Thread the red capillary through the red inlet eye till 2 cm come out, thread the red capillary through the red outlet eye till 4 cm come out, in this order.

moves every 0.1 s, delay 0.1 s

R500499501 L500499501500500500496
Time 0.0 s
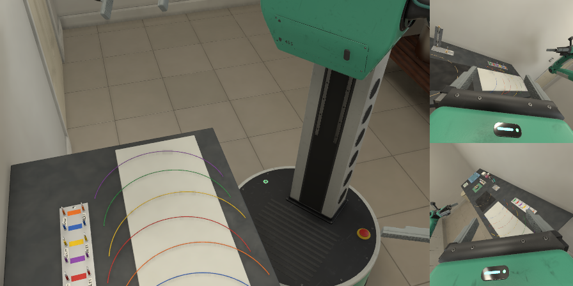C543 R462597441491549413407526525110e424627548 L556635330402507520517465592110e674649384

L493500505500499498500
L482502510501496495493
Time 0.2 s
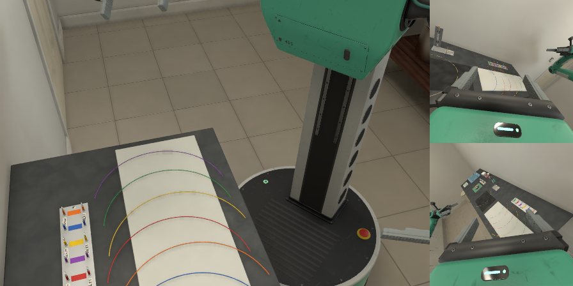C543 R462597441491549414407526525110e424627547 L556635330402507520516465592106e674649384

L469505515501494493500
L460508520502492490492
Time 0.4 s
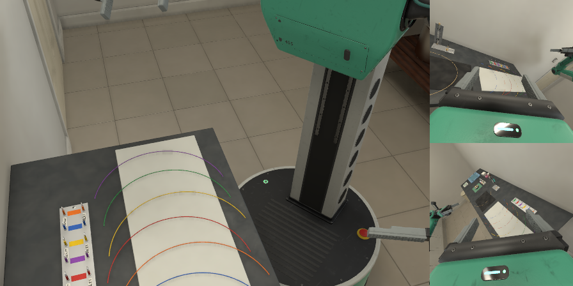C543 R462597441491549414407526525110e424627547 L551636333402512517511463592099e674648383

L455508522502491489500
L455509523502491488493
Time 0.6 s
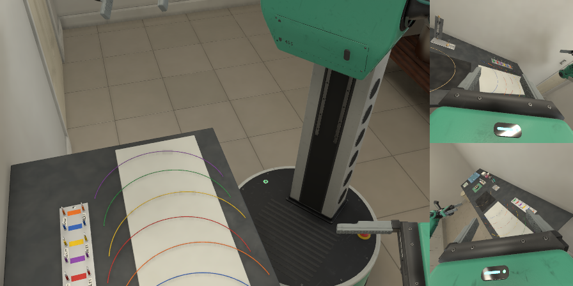C543 R462597441490549414407526525110e424627547 L541639337402519511503461592091e673645381

L455510523502491488500
L456510524502491489493
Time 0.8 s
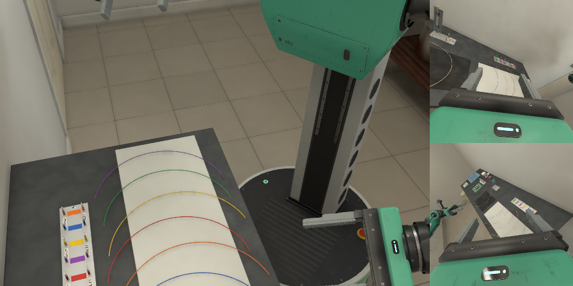C543 R462597441490549414407526525110e424627547 L531641342404527505494460591084e669641376

L456511525502491489500e462500480
L456512524502491488492
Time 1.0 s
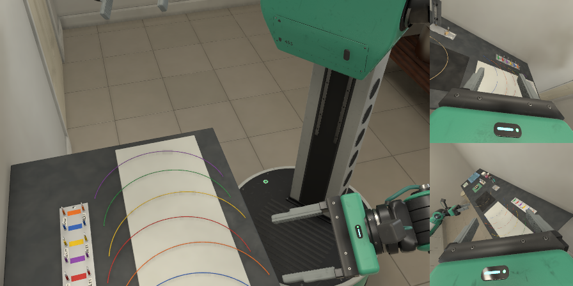C543 R462597441490549414407526525110e424627547 L524643345406533501487459590077e664638371

L456512523502490488500
L456512524502490488493
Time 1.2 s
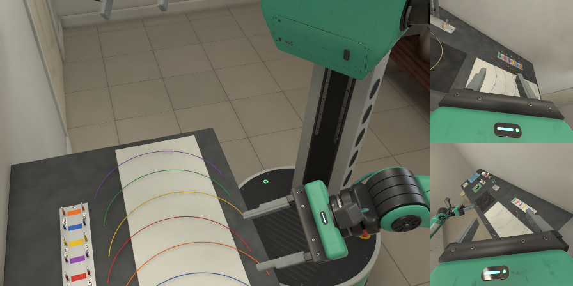C543 R462597441490549414407526525110e424627547 L512646352410543494475459588069e654640368

L457513523502490488500
L457513523502490488491
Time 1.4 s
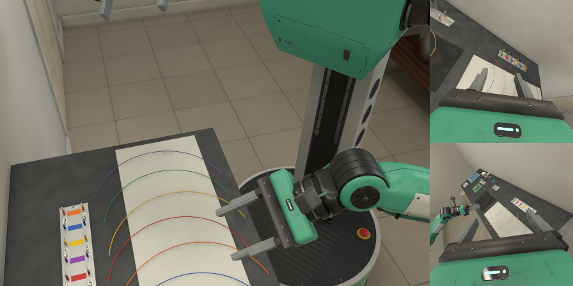C543 R462597441490549414407526525110e424627547 L502649357415551488465460585062e642644365

L458515523502490488500
L459516523502489487491e432504502
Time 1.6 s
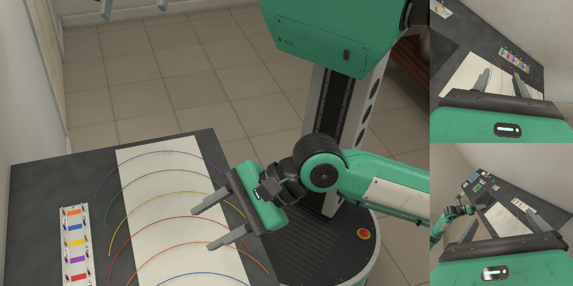C543 R462597441490549414407526525110e424627547 L492653361421559483455463581053e628648365

L460516523502489487500
L461517522502489486491
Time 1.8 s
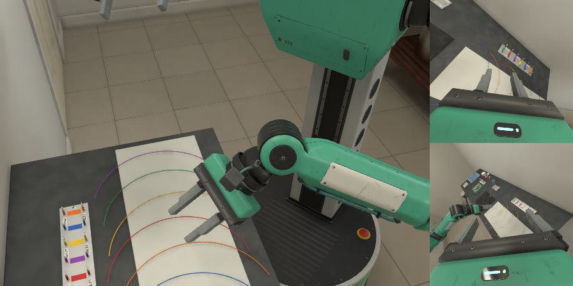C543 R462597441490549414407526525110e424627547 L485656365427565479447465577044e613649365

R502499501 L463518521503489486500
L466518519503489486493
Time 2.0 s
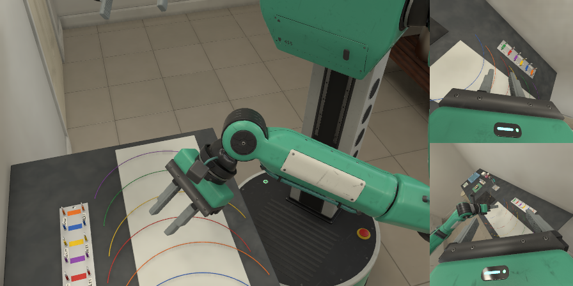C543 R462597441490549414407526525110e424627547 L474661371438574474435471571035e599649367

L470519517502488486500
L473519514502488486500
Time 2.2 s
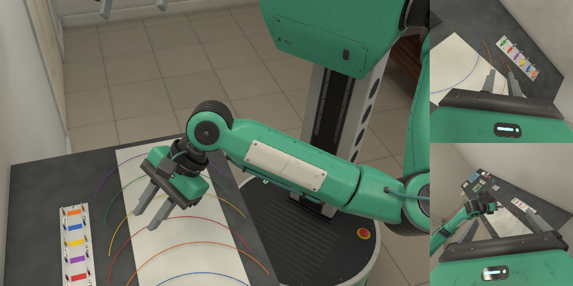C543 R462597441491549414407526525110e424627548 L467665374449581471427476564028e585648371

L477518512503489486500
L481518509503489486500
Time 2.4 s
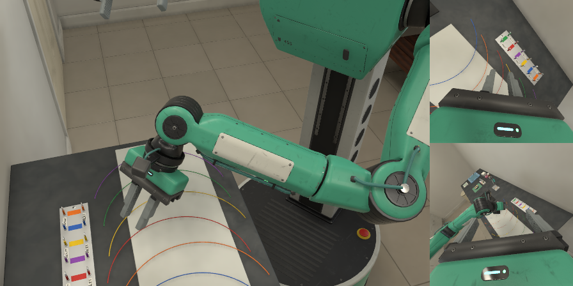C543 R462597441491549413407526525110e424627547 L461670377460586469419484557028e573646376

L487517506502489487500
L491516503502490489500e469487518
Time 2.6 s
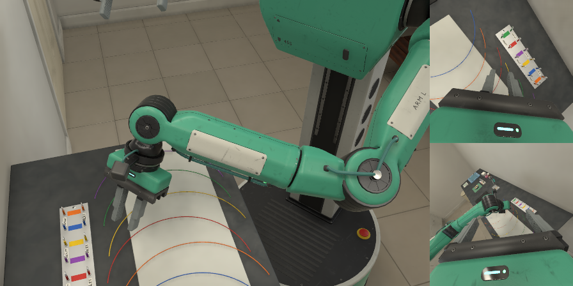C543 R462597441491549413407526525110e424627547 L457673379470590468415489552028e564643381

L495513500501493492500e478484510
L497511498501496496500e487489506
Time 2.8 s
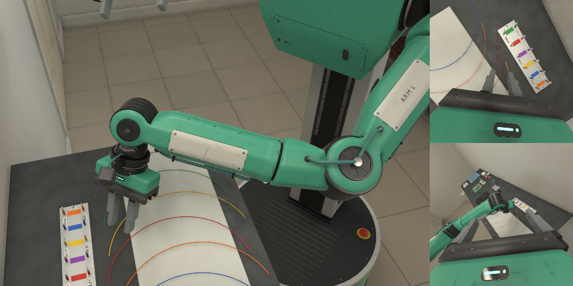C543 R462597441491549413407526525110e424627547 L455678380482593468410498544028e557641385

L499508498e493496504
L501504500500500500500
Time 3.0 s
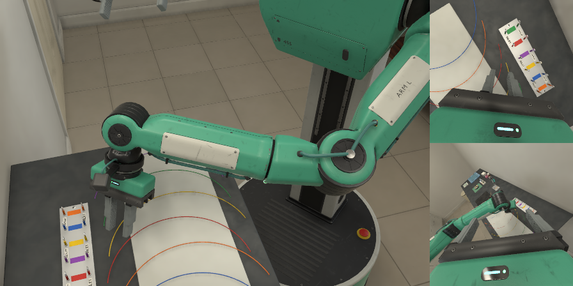C543 R462597441491549413407526525110e424627547 L454679379485594468409500542028e554638386

hold
L501498500500500500500
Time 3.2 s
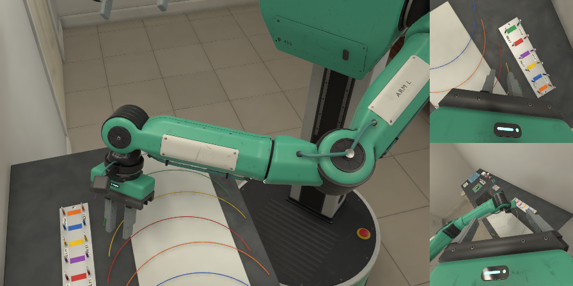C543 R462597441491549413407526525110e424627547 L454681379485594468409500542028e554638386

hold
hold
